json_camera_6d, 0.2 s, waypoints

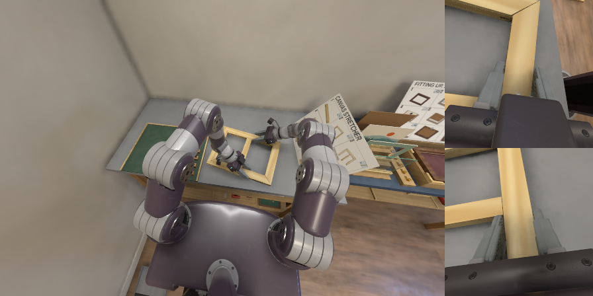R 205 -65 897, -70 10 71, 37 -80 47, 40. L 128 129 778, 64 65 41, -37 73 -57, 41. Base. Camera 740, 0 -56 -83
{"right": {"position": [0.205, -0.065, 0.897], "rotation": [-0.616, -0.590, -0.522, 0.370, -0.802, 0.469], "gripper": 0.040}, "left": {"position": [0.128, 0.129, 0.778], "rotation": [0.672, -0.215, -0.709, -0.373, 0.728, -0.575], "gripper": 0.041}, "base": [0.000, 0.000, 0.000]}

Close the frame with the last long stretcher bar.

{"right": {"position": [0.205, -0.065, 0.897], "rotation": [-0.616, -0.590, -0.522, 0.370, -0.801, 0.470], "gripper": 0.054}, "left": {"position": [0.128, 0.129, 0.778], "rotation": [0.672, -0.216, -0.708, -0.375, 0.726, -0.577], "gripper": 0.030}, "base": [0.000, 0.000, 0.000]}
